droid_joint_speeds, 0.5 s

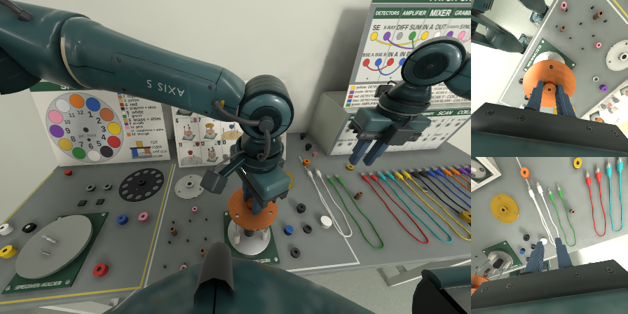R joints 114 74 -100 117 102 -99 52, 375 -334 190, 0 0 -100, -15 -99 0, 23. L joints 117 4 -100 109 -66 75 32, 298 -59 163, 0 0 -100, 92 38 0, 25. Torso joints 380. Base. Camera 112 -7 464, 73 -6 -68, -9 -100 0

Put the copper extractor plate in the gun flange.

[0.00, 0.00, 0.00, 0.00, 0.00, 0.00, 0.00, 0.79, -0.02, 0.00, -0.03, 0.02, -0.04, -0.03, 0.02, 1.00, 0.000, 0.000, 0.000, 0.000]
